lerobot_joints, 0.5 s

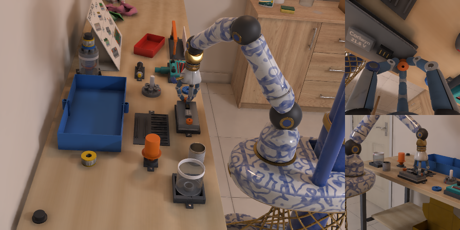R joints 10 30 -44 108 27 51 18, 372 -305 57, 1 -1 -100, 9 -100 1, 19, tips 0 -17 146, 16 9 146, -15 9 146. Torso joints 446. Base. Camera 574 1213 994, -8 -83 -56, -100 3 9
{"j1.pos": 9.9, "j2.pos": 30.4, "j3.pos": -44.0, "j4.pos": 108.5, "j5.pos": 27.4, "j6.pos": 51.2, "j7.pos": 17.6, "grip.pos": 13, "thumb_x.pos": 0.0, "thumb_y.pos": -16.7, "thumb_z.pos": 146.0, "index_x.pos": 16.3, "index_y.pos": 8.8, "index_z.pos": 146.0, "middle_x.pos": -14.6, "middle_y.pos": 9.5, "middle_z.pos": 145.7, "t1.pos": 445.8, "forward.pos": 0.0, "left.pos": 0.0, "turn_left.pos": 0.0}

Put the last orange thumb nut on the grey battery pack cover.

{"j1.pos": 0.5, "j2.pos": 37.0, "j3.pos": -58.0, "j4.pos": 108.4, "j5.pos": 38.6, "j6.pos": 55.9, "j7.pos": 69.3, "grip.pos": 3, "thumb_x.pos": 0.0, "thumb_y.pos": -1.4, "thumb_z.pos": 138.6, "index_x.pos": -6.7, "index_y.pos": -2.2, "index_z.pos": 133.0, "middle_x.pos": 4.4, "middle_y.pos": -3.8, "middle_z.pos": 133.8, "t1.pos": 445.4, "forward.pos": 0.0, "left.pos": 0.1, "turn_left.pos": 0.0}
